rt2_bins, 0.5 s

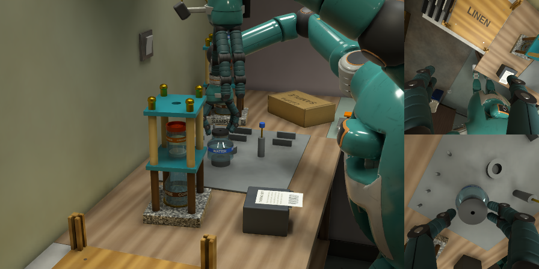R 366 -512 126, -1 1 -100, -97 -23 1, 57, tips 0 -38 145, 12 37 147, -12 36 147. L 492 186 469, 0 0 -100, 0 -100 0, 126, tips 0 75 145, 12 -74 147, -12 -74 147. Base. Camera 671 1088 703, -14 -93 -34, -99 16 -1

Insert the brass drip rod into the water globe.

0 82 116 159 128 126 128 198 128 134 128 128 122 128 128 122 128 128 128 128 128 128 128 0 128 128 128 128 128 128 128 128 128 128 128 128
